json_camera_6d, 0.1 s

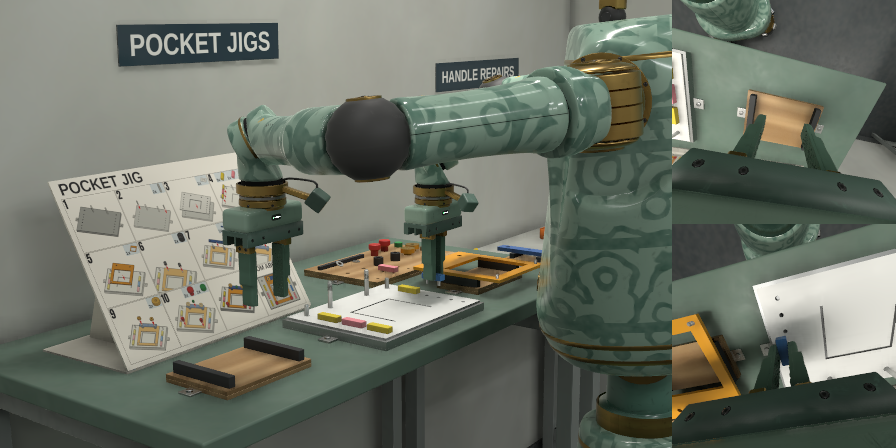R 169 83 1777, 2 98 19, -63 16 -76, 13. L -96 93 1399, 2 98 19, -63 16 -76, 50. Base. Camera 479, -2 -98 -19
{"right": {"position": [0.169, 0.083, 1.777], "rotation": [0.775, 0.108, -0.623, -0.632, 0.162, -0.758], "gripper": 0.013}, "left": {"position": [-0.096, 0.093, 1.399], "rotation": [0.775, 0.104, -0.623, -0.631, 0.159, -0.759], "gripper": 0.050}, "base": [0.000, 0.000, 0.000]}

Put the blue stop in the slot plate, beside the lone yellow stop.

{"right": {"position": [0.167, 0.092, 1.773], "rotation": [0.774, 0.107, -0.624, -0.633, 0.156, -0.759], "gripper": 0.009}, "left": {"position": [-0.095, 0.093, 1.399], "rotation": [0.775, 0.104, -0.623, -0.631, 0.159, -0.759], "gripper": 0.050}, "base": [0.000, 0.000, 0.000]}
